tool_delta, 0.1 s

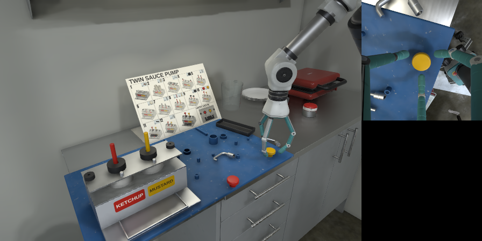R 303 488 727, 0 100 0, 30 0 -95, 56, tips 0 -34 200, 30 17 199, -30 17 199. Base. Camera 525, -2 43 90, 100 6 0

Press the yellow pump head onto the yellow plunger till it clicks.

R500500501500500500499t500501500i499500500m501500500 B500500500
